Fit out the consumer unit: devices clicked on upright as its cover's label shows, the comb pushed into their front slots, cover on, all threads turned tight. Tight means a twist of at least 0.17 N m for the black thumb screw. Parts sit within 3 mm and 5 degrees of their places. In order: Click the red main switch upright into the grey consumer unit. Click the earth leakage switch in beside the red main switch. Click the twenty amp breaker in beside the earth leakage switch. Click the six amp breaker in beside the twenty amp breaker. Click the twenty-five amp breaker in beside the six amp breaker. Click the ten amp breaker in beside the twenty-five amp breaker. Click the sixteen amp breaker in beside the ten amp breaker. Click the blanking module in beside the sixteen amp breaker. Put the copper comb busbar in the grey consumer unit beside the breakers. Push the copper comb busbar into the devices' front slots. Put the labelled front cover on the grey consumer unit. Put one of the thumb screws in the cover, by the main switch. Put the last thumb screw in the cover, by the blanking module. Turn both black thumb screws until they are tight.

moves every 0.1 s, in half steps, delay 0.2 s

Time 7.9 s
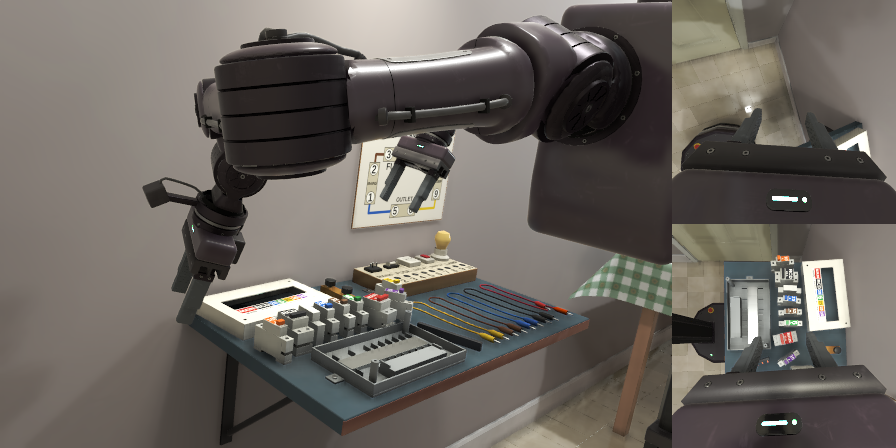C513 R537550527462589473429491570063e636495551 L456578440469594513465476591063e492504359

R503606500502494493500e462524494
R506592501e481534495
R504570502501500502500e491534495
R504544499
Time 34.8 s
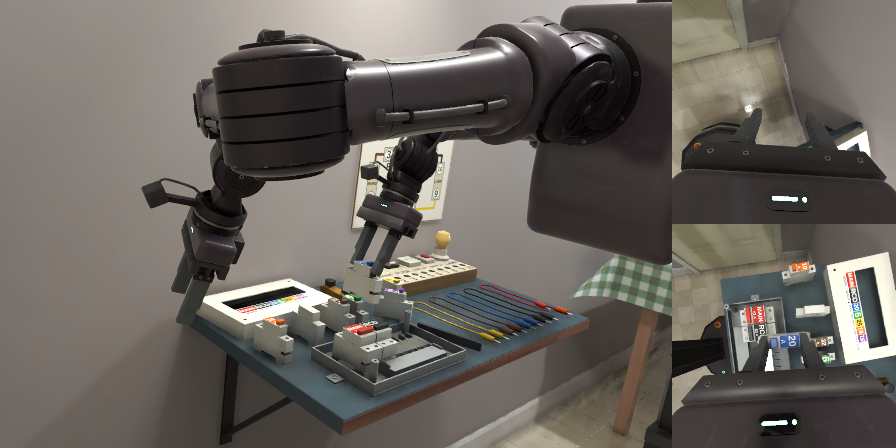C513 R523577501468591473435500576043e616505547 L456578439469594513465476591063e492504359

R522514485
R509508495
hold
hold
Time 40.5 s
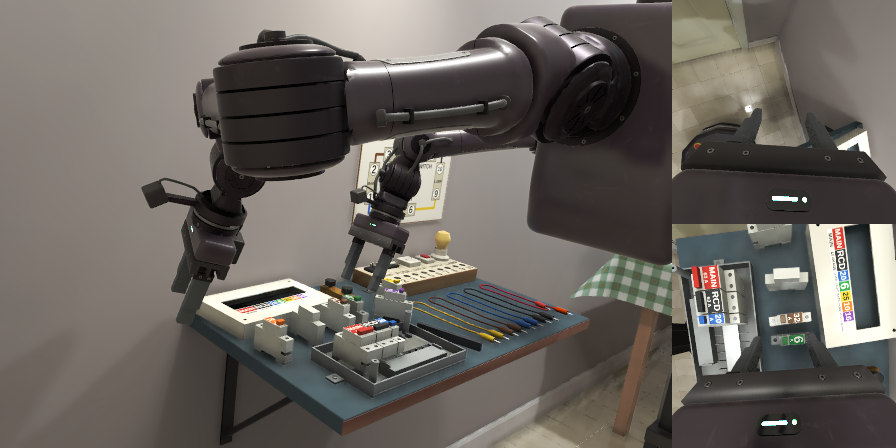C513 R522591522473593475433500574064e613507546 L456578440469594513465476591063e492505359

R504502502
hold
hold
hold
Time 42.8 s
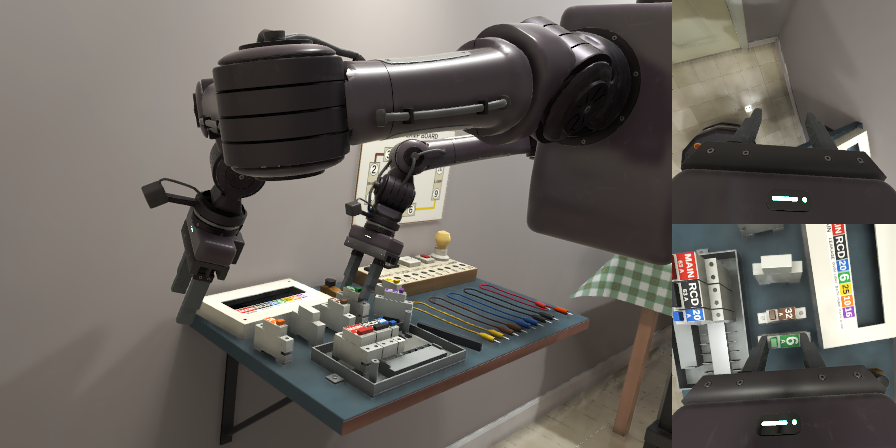C513 R521597524473593476433500574044e611510545 L456578440469594513465476591063e492504359

R530428463497500502500
R542452441495498504500
R554476421494498505500
R562492412494500505500
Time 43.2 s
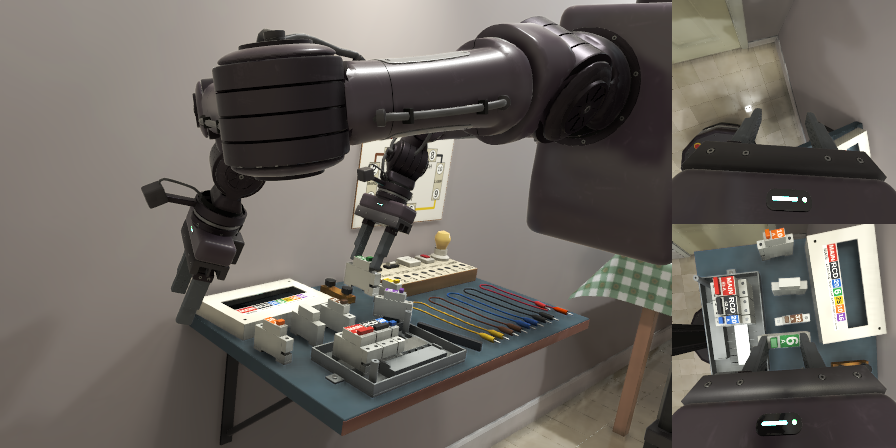C513 R524580520472593475433500575044e616503548 L456578439469594513465476591063e492504359

R557506418495500507500
R547514434495498504500
R530518458497498502500
R517514479
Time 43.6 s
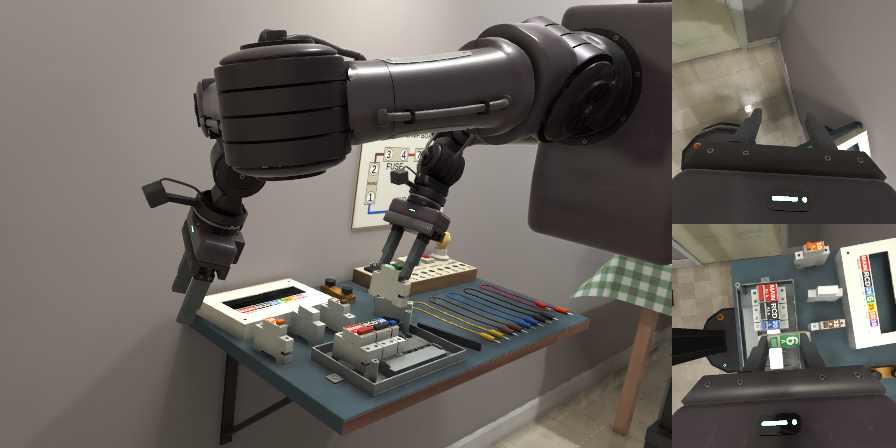C513 R537578500468590471433500574044e626506549 L456578439469594513465476591063e492504359

R508506494498500501500
hold
R503500500
hold
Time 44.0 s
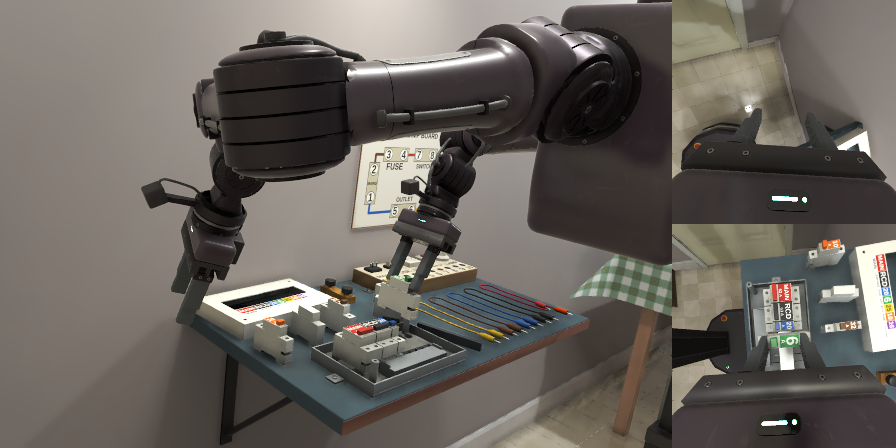C513 R540581496467590470432500574044e629508549 L456578440469594513465476591063e492505359

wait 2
R502504499
R502512499
R502532499
R500550497
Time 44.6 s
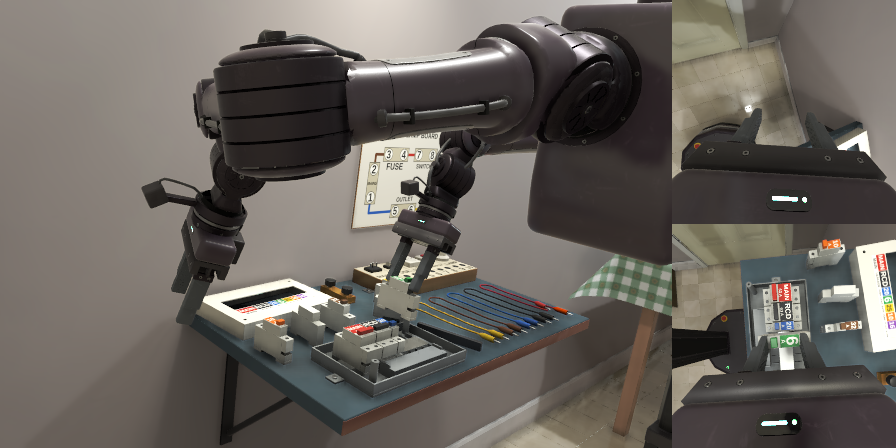C513 R539581496467590470432500574044e628509549 L456578439469594513465476591063e492505359

R498558497
R498554497501500502500
R500538497
R502520499
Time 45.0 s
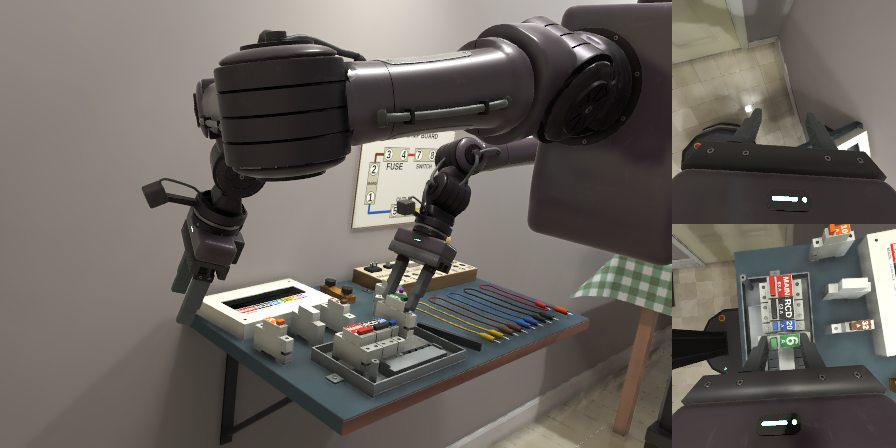C513 R539591496467590470432500574044e627513548 L456578439469594513465476591063e492505359

R503510498e494498499
R505508496
R504504499
R507502502
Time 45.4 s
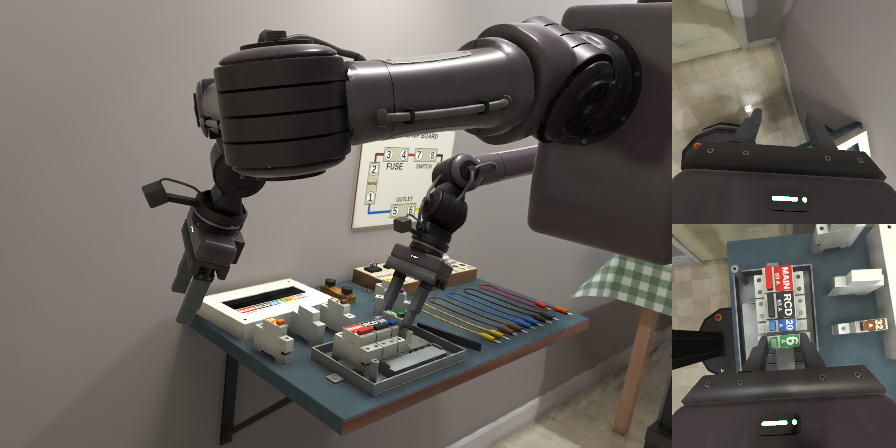C513 R539598495467590471432499574044e627516547 L456578440469594513465476591063e492504359

R508500504
R507502502
R502504499505500496500
R499504496508500491500
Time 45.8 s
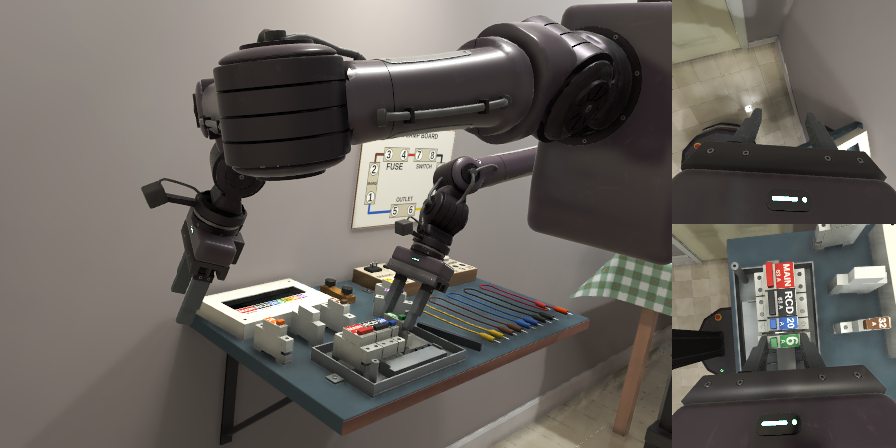C513 R539598495467590470432499574044e627515547 L456578439469594513465476591063e492504359

R500502497
hold
R503498500
hold
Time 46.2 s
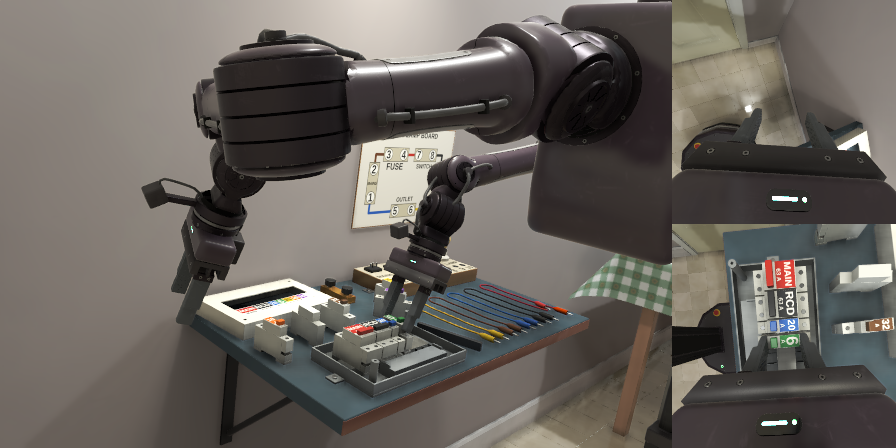C513 R539599495471592474432499574044e623515546 L456578439469594513465476591063e492504359

hold
R500506497503500498500
R498512497506500495500
R499520498
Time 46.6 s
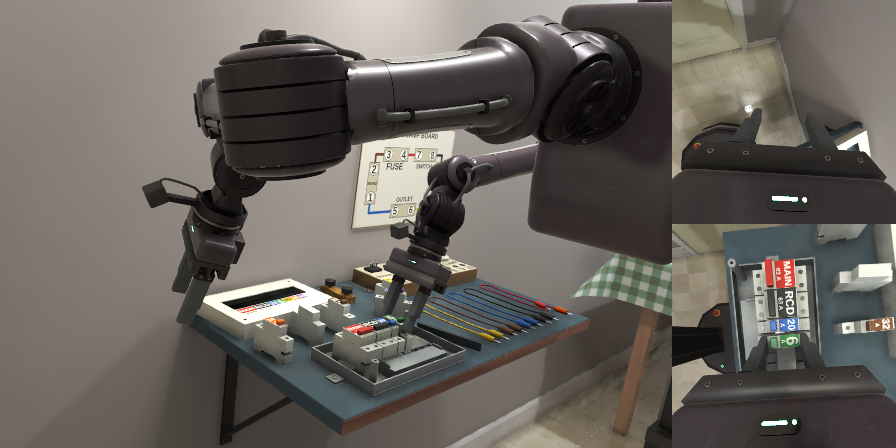C513 R539599495470592474432499574044e623515546 L456578440469594513465476591063e492504359

R502530499502500499500
R503536500
R503538500
R503530500
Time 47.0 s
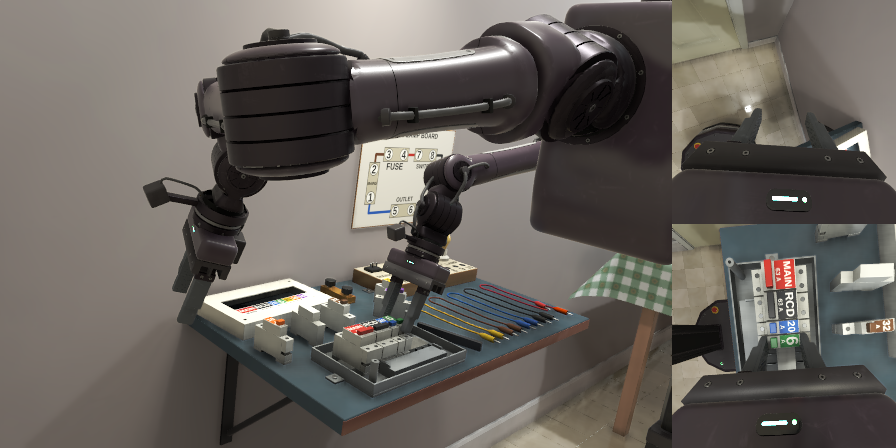C513 R538600494472593476432499574044e620515545 L456578439469594513465476591063e492504359

R503524500502500499513
R503514500
R502506499
R502502499
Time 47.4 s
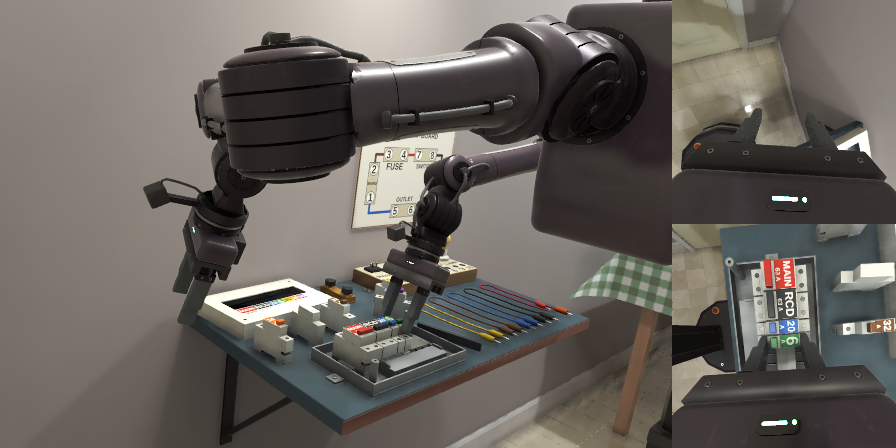C513 R538600495472593475432499574044e621516546 L456578439469594513465476591063e492505359

R502498499
hold
hold
hold
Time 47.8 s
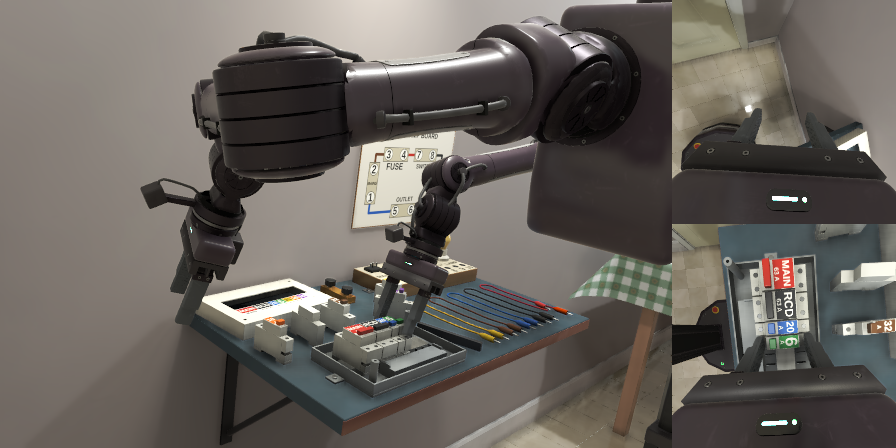C513 R538600495473593476432500574057e620516546 L455578440469594513465476591063e492505359

R503498500
hold
hold
R502490499
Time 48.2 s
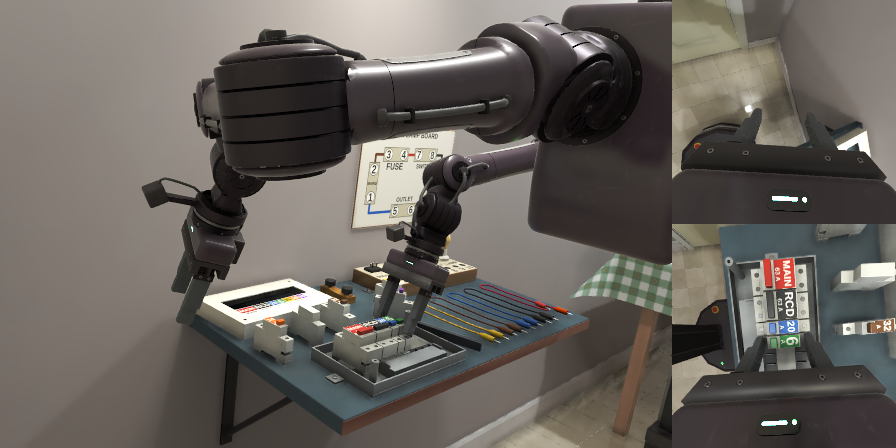C513 R538600495473593476432499574057e620515546 L456578439469594513465476591063e492504359

R503476500
R505456509
R506442523500500500507
R507452551
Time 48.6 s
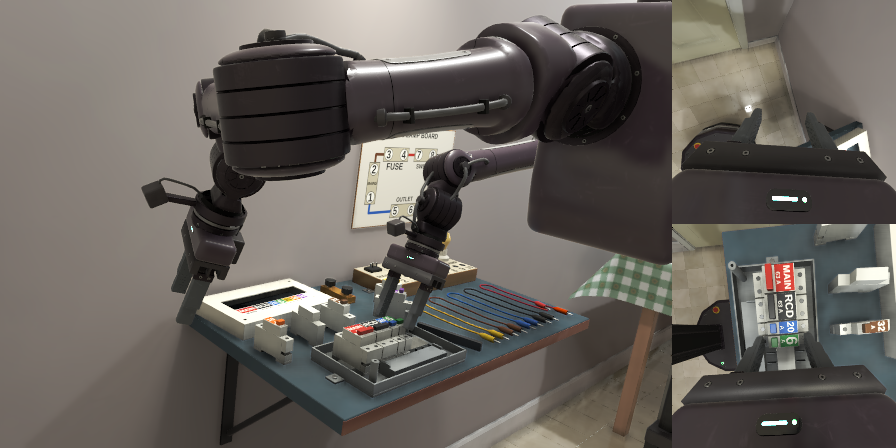C513 R538598494473593476432499574057e620514546 L456578439469594513465476591063e492504359

R510472579
R511488604
R514496620500502500500
R515498624
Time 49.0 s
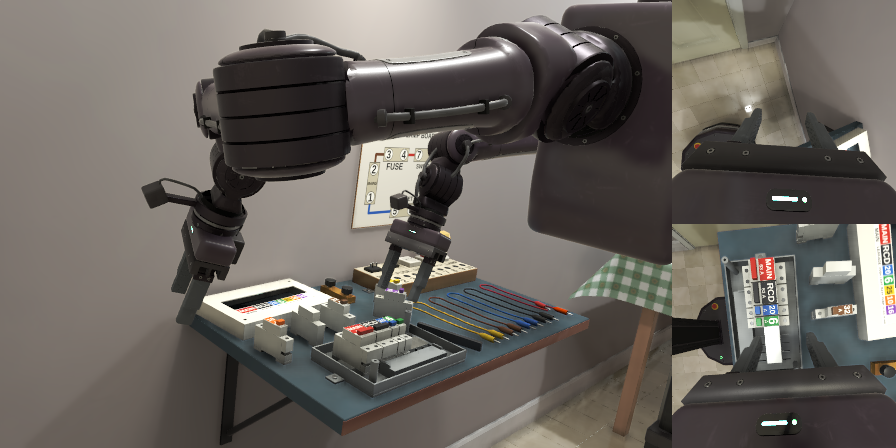C513 R540588508473593476432499574064e626508549 L456578439469594513465476591063e492504359

R513500622
R513506622
R514512620
R512518605500502500500
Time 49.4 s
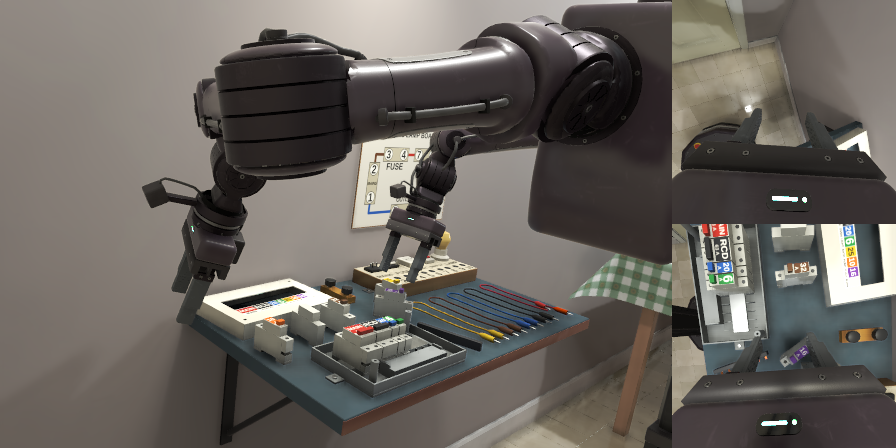C513 R542588535473593476433499574064e633505550 L456578440469594513465476591063e492504359

R511524584
R507520553
R504510525
R503502507500500500500
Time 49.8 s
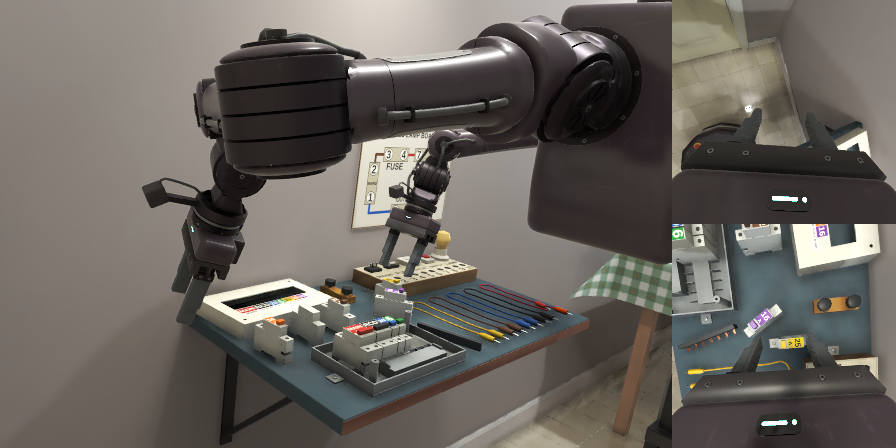C513 R544592555473593476433500575064e631504550 L456578440469594513465476591063e492504359

hold
hold
hold
hold
hold
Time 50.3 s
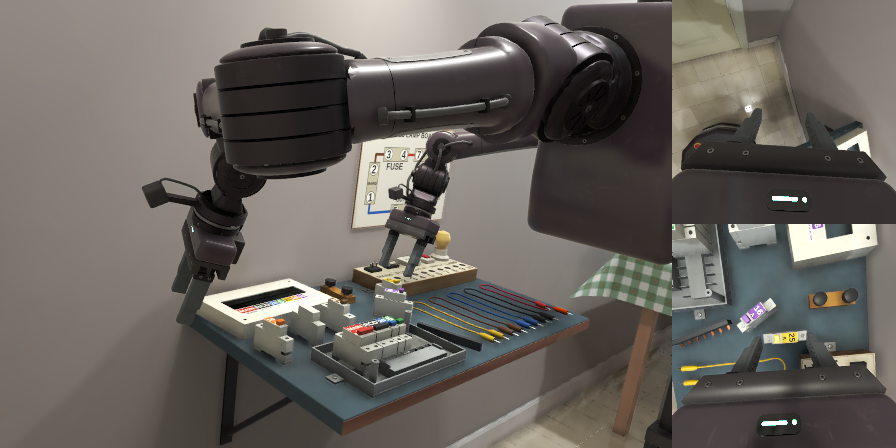C513 R545593559473593476433500575064e630504550 L456578440469594513465476591063e492504359

R502500499
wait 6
R503506498
R503514498
R502528499
R503538500500498500467
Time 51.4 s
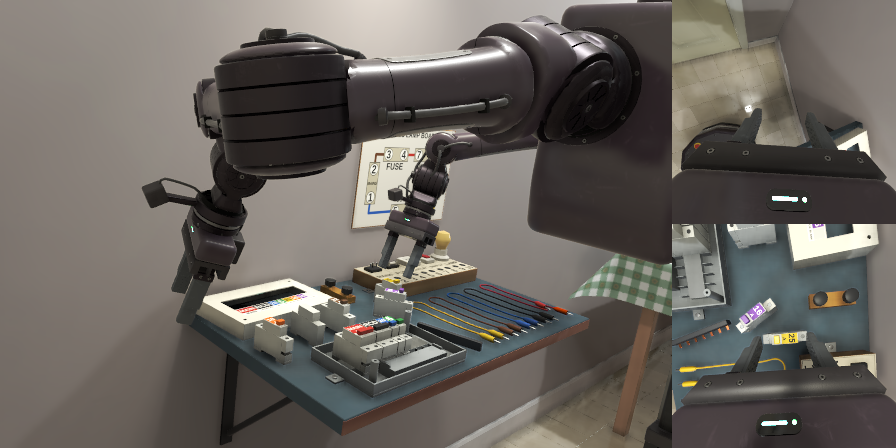C513 R544595558473593476433500575064e629504550 L456578440469594513465476591063e492504359

R503532500
R502518499
R503508498
hold
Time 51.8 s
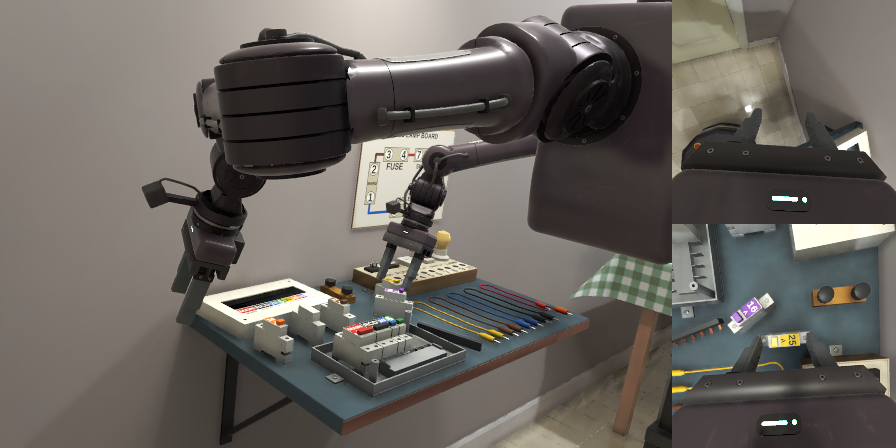C513 R544601559473593475433500574059e627507549 L456578440469594513465476591063e492504359

hold
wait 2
R503492500
R503482500
R502456499
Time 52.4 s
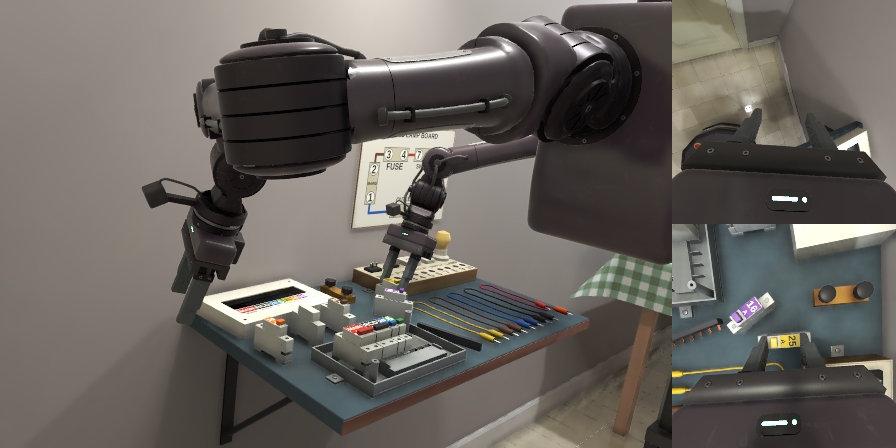C513 R544602558473593475433500574043e627508549 L456578439469594513465476591063e492504359

R503432498
R502414493
R502410480
R501426456498500501500
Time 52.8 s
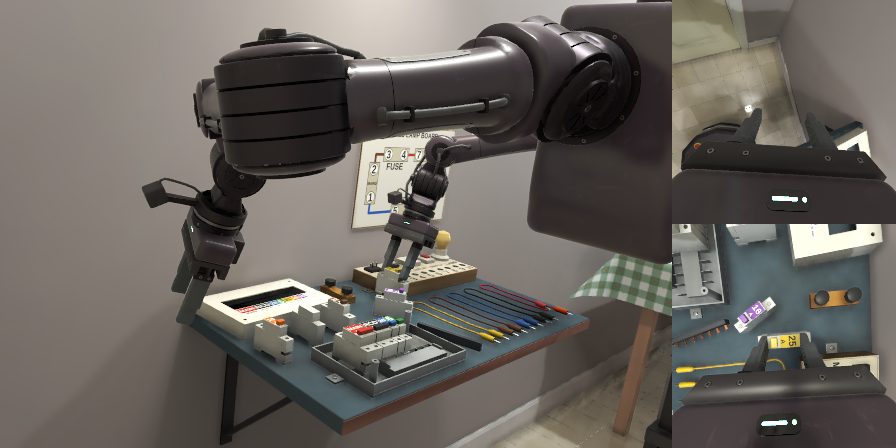C513 R544594558473593476433500574043e630504550 L456578440469594513465476591063e492504359

R501452430
R501476405497500502500
R501490389495500504500
R502498381495498504500
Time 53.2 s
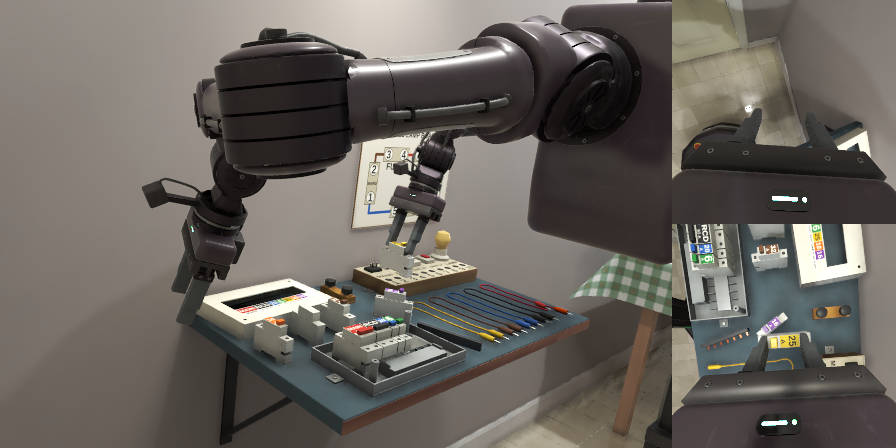C513 R544578549473593475433500574043e635499551 L456578440469594513465476591063e492504359

R501500379497498505500e499512498
R499502380497500505500e492510499
R500506385495500504500e482520497
R503512401495498504500e481526495
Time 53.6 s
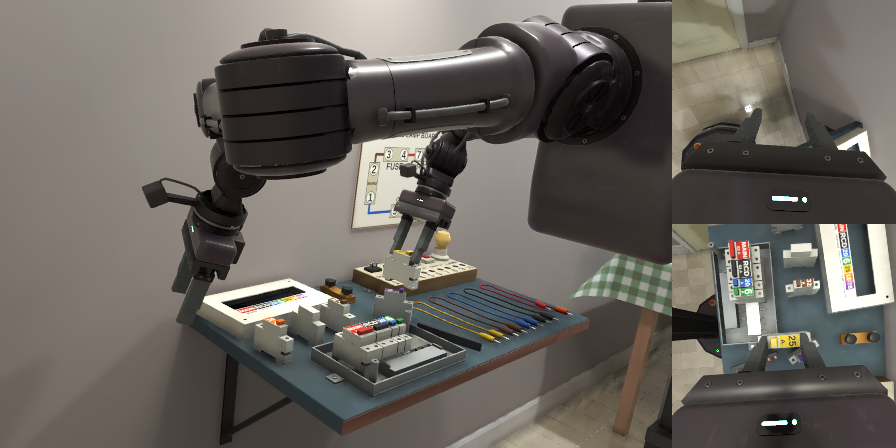C513 R544577524470592473433500574043e637502551 L456578440469594513465476591063e492504359

R502516422e478524495
R503514452498500501500e485514497
R503508475498500501500
hold
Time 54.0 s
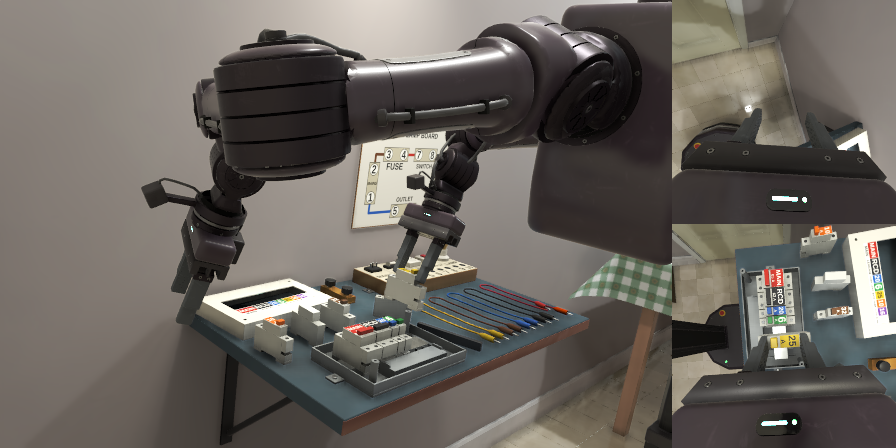C513 R543580502468590471432500574043e634506550 L456578439469594513465476591063e492505359

hold
R503498500
hold
hold
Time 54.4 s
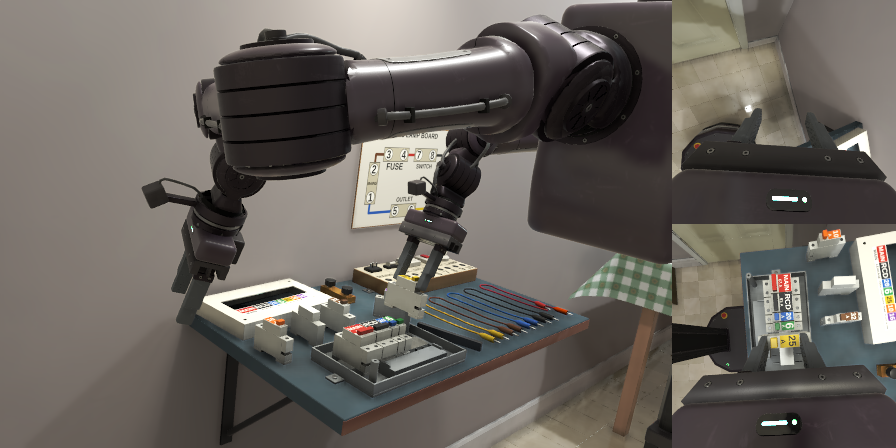C513 R543581499468590470432500574043e633507550 L456578440469594513465476591063e492504359

R503504500
R502512499
R502532499
R499550498
R499556498
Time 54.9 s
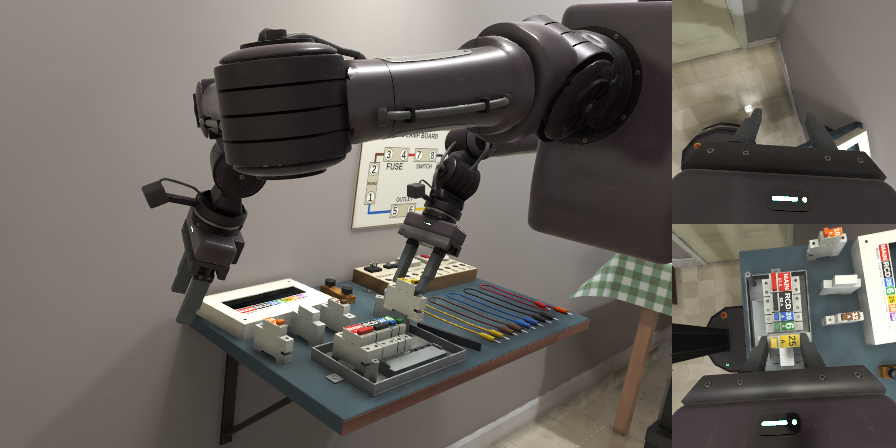C513 R543583499468590470432500574043e632508549 L456578439469594513465476591063e492504359

R500554497
R500538497
R502520499
R503510500
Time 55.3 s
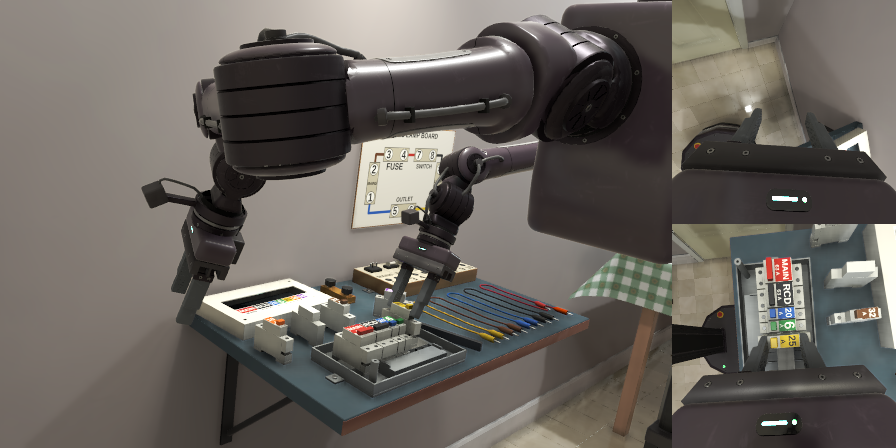C513 R542595499468590470432500573043e631513548 L456578440469594513465476591063e492504359

R504508499
R506504498
R507500499
R507500502
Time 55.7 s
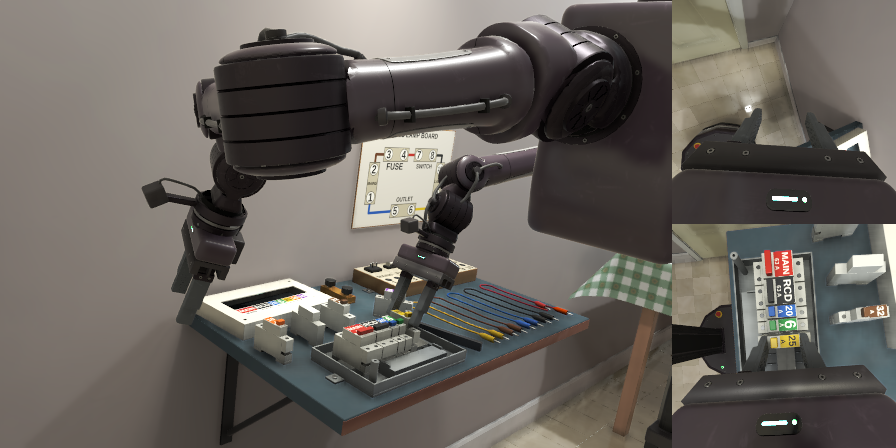C513 R542598498468590470432500574043e631515547 L456578439469594513465476591063e492504359

R507502502
R502504499503500495500
R499506496508500491500
hold
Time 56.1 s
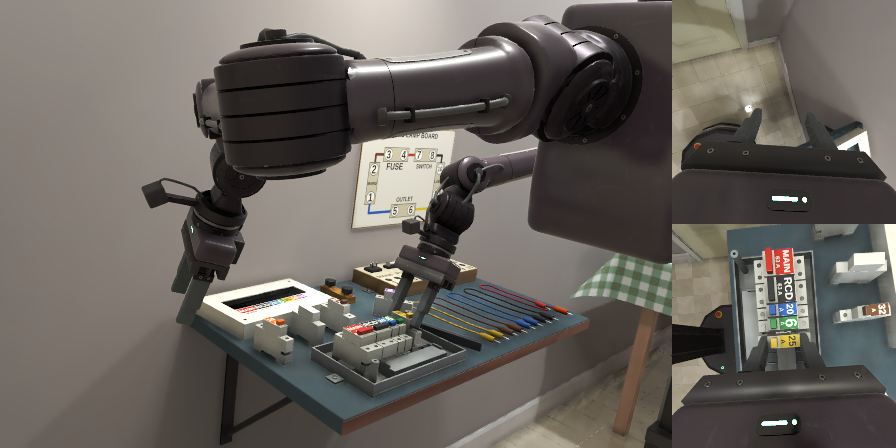C513 R543598498468590470432500574043e632515547 L456578439469594513465476591063e492504359

hold
hold
R503498500500500500500
hold
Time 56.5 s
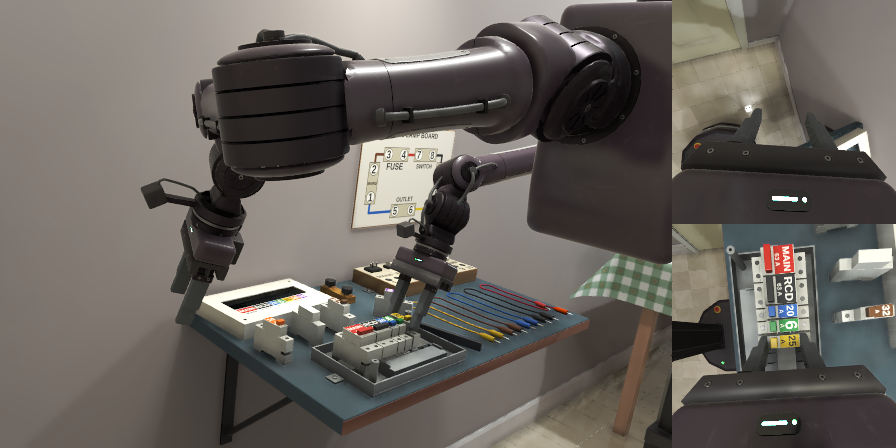C513 R542599498471592473432500574043e628515547 L456578439469594513465476591063e492504359

hold
R502506499503500498500
R499512498505500493500
R500520497
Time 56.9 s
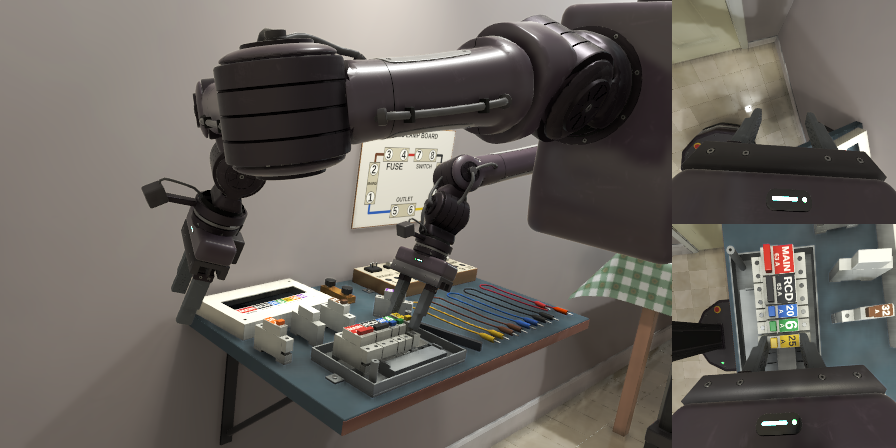C513 R542599498471592474432500574043e627515547 L456578439469594513465476591063e492504359

R502528499
R503534500
R503538500
R503530500
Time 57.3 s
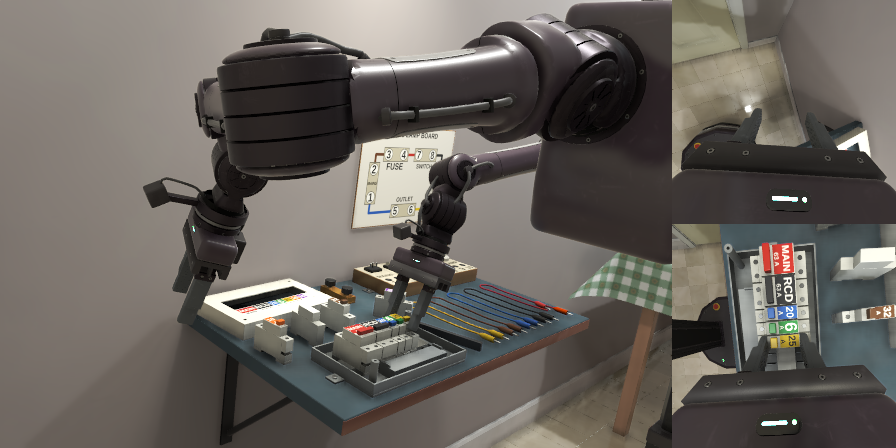C513 R542600498474593475432500574043e624515546 L456578439469594513465476591063e492504359

R503522500502500499514
R503512500
R503504500
R502502499
